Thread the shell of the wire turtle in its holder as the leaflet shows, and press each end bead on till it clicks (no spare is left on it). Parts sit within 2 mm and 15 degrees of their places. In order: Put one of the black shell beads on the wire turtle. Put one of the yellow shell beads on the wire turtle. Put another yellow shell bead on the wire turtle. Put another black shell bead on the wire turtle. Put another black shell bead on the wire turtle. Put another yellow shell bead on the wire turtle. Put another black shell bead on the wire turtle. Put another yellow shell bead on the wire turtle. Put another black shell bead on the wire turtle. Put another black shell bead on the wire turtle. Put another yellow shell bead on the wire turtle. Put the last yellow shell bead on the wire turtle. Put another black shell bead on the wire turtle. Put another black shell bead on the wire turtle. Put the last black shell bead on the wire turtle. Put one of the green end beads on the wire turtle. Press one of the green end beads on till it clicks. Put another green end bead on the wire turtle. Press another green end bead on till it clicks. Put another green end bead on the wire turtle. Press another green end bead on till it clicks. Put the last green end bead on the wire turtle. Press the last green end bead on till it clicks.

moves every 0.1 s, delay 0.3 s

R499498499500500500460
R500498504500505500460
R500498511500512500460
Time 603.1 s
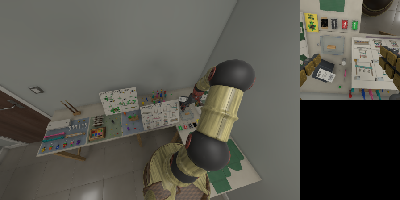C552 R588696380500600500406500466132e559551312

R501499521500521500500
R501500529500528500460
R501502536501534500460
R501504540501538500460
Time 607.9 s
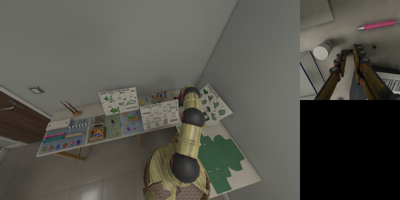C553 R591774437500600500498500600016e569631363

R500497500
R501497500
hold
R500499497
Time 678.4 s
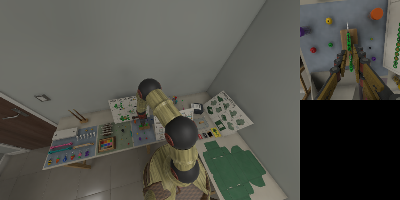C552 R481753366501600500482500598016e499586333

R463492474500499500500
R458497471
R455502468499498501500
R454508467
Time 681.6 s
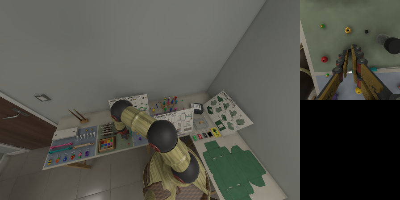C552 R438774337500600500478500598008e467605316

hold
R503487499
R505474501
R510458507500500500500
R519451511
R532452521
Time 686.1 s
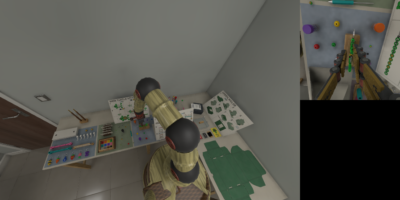C552 R474748363501600500459500591016e496582329

R444507476500467501500
R445509476499467501500
R446512476499468501500
R450515479499471501500
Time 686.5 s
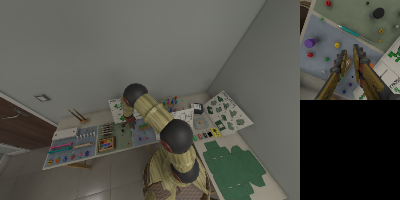C552 R453750354501600500424501565016e483585322

R458519482500475501500
R475526488500484502500
R491531495
R502528499499499501500
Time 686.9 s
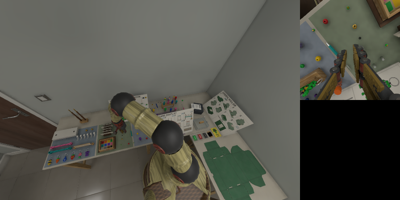C552 R431755346502600500404502526016e470593316

R503518501
R501508500
hold
hold
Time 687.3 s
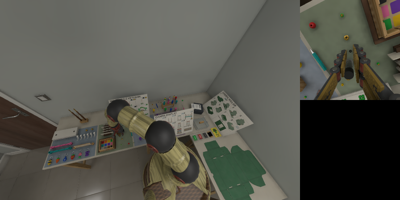C552 R425766343502600500401502512016e464604316

hold
hold
R502505500
R501511500
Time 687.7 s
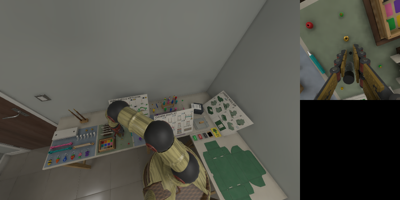C552 R424769343501600500401501512016e463606316

R501512500
R500507500
R502503499
R502501499500500501492
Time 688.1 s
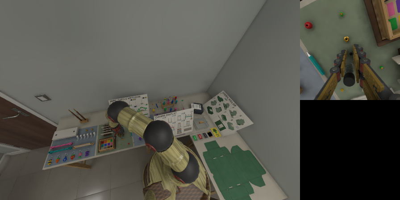C552 R424772343501600499401501512016e462608316

hold
R502501499500500500500
hold
hold
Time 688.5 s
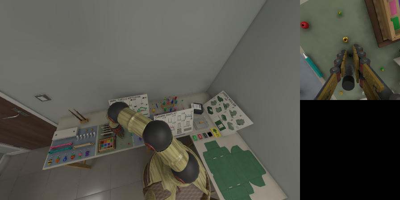C552 R424773343500600500401501512015e462610317

hold
hold
R502500499500500500497
hold
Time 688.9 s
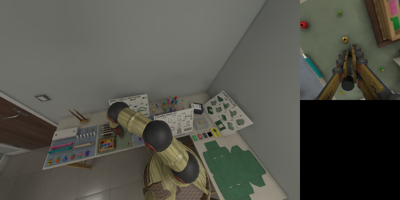C552 R424774343500600500401500512008e462610317

hold
hold
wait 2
R502487499
R503474499
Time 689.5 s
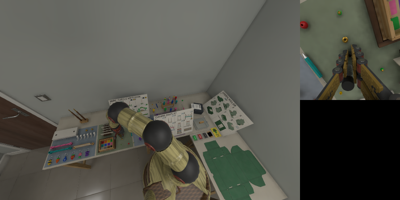C552 R424774343500600500401500512007e462610317

R505457501500503500500
R513450503500507500500
R528451511500516500500
R546460518500525499500
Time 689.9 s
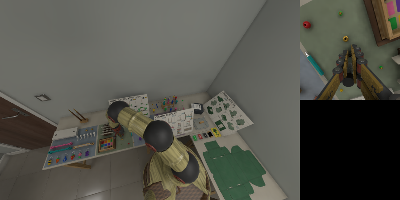C552 R424769343500600500401500512007e463606316

R559473524499533499500
R562482526499536499500
R564490526500537499500
R563494525500536499500
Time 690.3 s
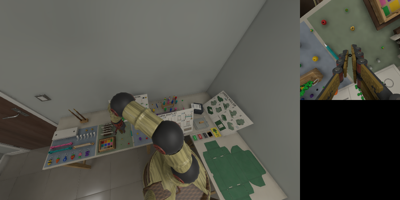C552 R434751347500600500405500532007e473589317

R561499523500535499500
R556501522501532499500
R550502519501528499500
R543503516500524499500
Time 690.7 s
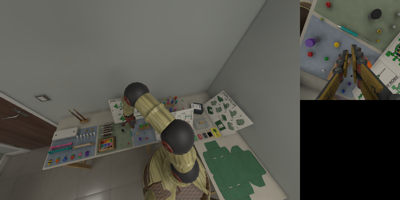C552 R458747357500600499432500574007e488582323

R532503512500518499500
R522502508501512499500
R511501503501506499500
hold
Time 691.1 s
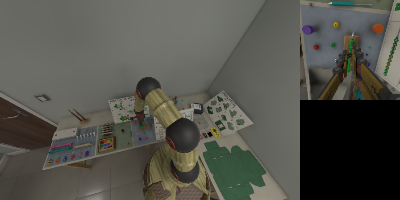C552 R478748365500600499467501594007e499582330

hold
hold
hold
R502503500
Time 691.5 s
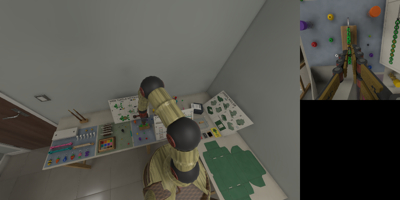C552 R483749367500600500478500597007e502583332

R501508499
R501509498
R500507498
R501505499
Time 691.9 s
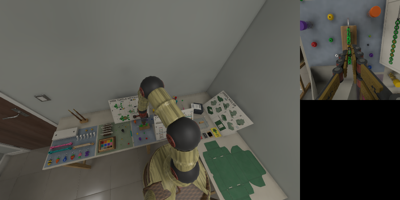C552 R483749368501600500477500597007e502583333

R502506498
R502503499
hold
hold
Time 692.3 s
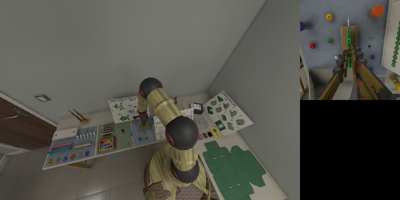C552 R483753367501600500477500597007e501586334

R502500499500500500509
hold
hold
hold
hold
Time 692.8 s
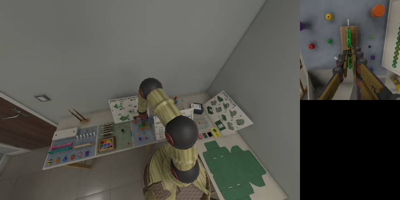C552 R483754367500600500477500597007e501587334

R501499499
R501492499
R501483499
R491478501
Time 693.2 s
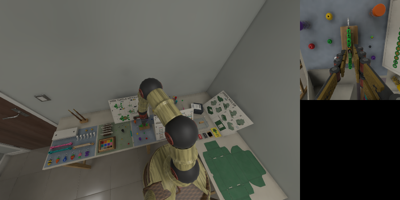C552 R483755367501600500477500597016e501587334

R474481503500499500500
R457487506500498500500
R447495507500497500500
R441502508499497500500
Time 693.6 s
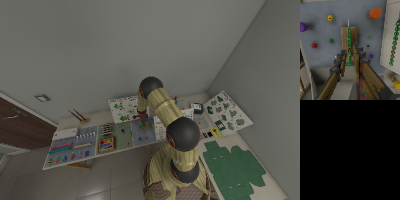C552 R481749367500600500477500597016e501583332

R436509508499497500500
R438517508500497501500
R445525506
R458531505500498502500
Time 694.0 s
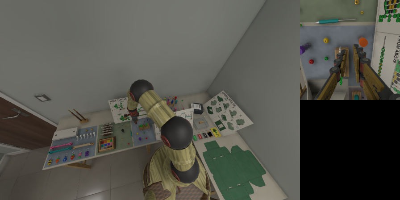C552 R459748371502600500474501596016e490586330

R471535504
R485533502
R494525500501500501500
R499514500
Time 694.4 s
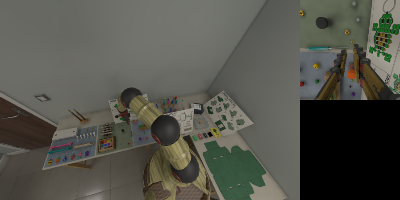C552 R438759373502600499470501595016e478599331

hold
hold
hold
hold
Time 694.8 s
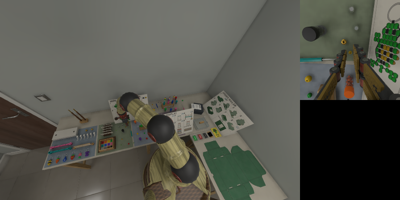C552 R435769373501600500470501595016e473610333

R502506499
R503512499
R503513499
R501507501
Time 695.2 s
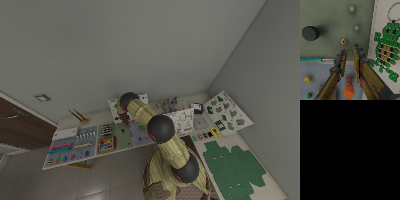C552 R435769374501600500470501595016e473610333

R501502500
hold
hold
R501501499500500500492
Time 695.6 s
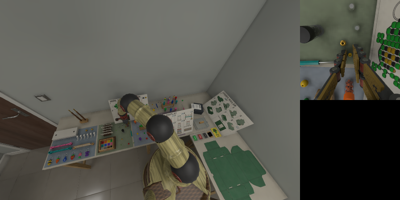C552 R435773374501600500470501595016e472614334

hold
hold
hold
R502501498500500500493
hold
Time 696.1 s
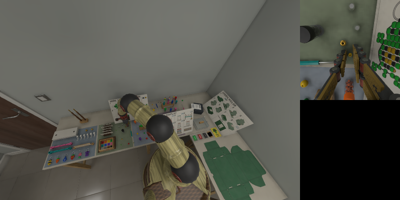C552 R435773374501600500470500595016e472614334

hold
R502500498500499500497
hold
R502500498499500500500
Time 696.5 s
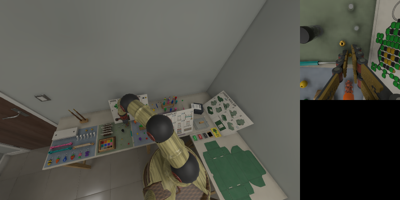C552 R435774374500600500470500595008e472614334

hold
hold
R503489499
R505476498
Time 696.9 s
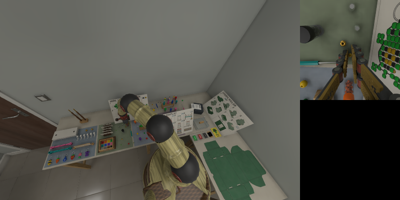C552 R435774374500600500469500595008e472614334

R510460499
R519453497500501500500e515464492
R532453496500502500500e523463491
R545459493500502499500
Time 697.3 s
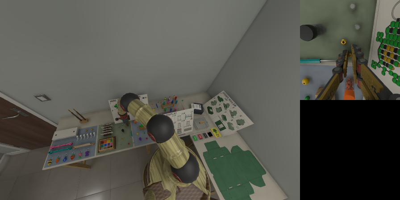C552 R436770373500600500470500595008e474611333

R556470492500503499500
R560479492499503499500
R560490492499503499500
R555495493499503499500
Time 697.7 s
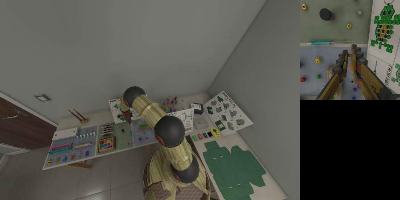C552 R447753372500600500472500596008e483594330

R549500493500503499500
R541501494
R531502495500501499500
R521501497
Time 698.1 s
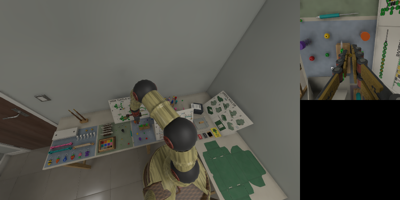C552 R469748369500600500476500597008e495585330

R511501498
R505500499
hold
hold
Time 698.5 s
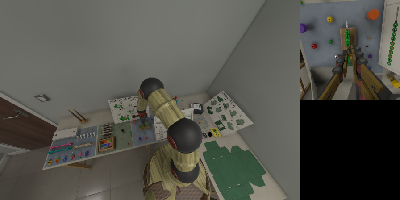C552 R482749368500600500478500597008e502583331

R501503499
R501508499
R502509499
R501507499
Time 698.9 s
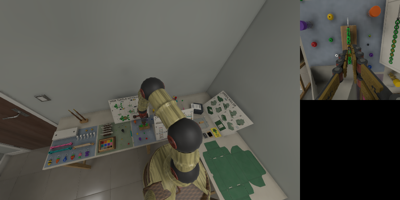C552 R483749367501600500478500597008e503583331

R501506498
R502506498
hold
hold
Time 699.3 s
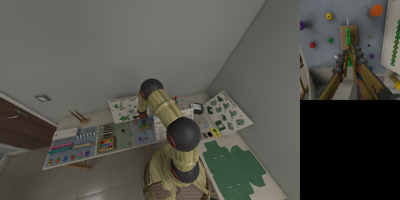C552 R483753367501600500478500597008e502586332

hold
hold
R501499499500501500508
hold
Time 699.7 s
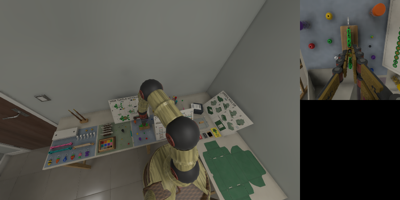C552 R484755367501600500478500597008e501588333

hold
hold
hold
hold
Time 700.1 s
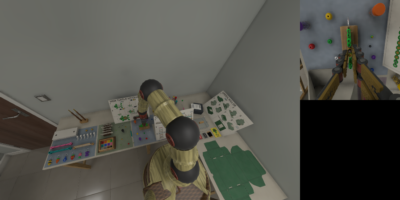C552 R483755367501600500478500598010e501588333

R501496499
R501488499
R502480501500498501500
R507479507500488501500
R514484513500477500500
